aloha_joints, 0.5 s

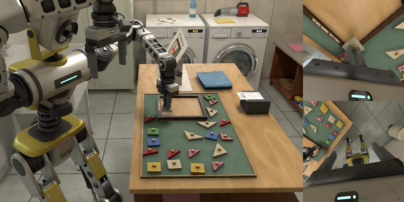R joints 150 14 -108 82 -33 99 -117, 340 -33 438, 0 0 -100, 0 -100 0, 110. L joints 51 105 -67 128 -92 73 -87, 264 419 80, 0 1 -100, 93 -37 -1, 12. Torso joints 398. Base. Camera 876 -600 743, -50 72 -48, 83 56 -1
[0.885, 1.840, -1.165, 2.229, -1.599, 1.266, -1.521, 0.11, 2.623, 0.253, -1.893, 1.434, -0.577, 1.733, -2.048, 1.00, 0.398, 0.000, 0.000, 0.000]

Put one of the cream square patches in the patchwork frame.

[0.853, 1.861, -1.223, 2.207, -1.624, 1.183, -1.467, 0.00, 2.623, 0.253, -1.893, 1.434, -0.577, 1.733, -2.048, 1.00, 0.398, 0.000, 0.000, 0.000]
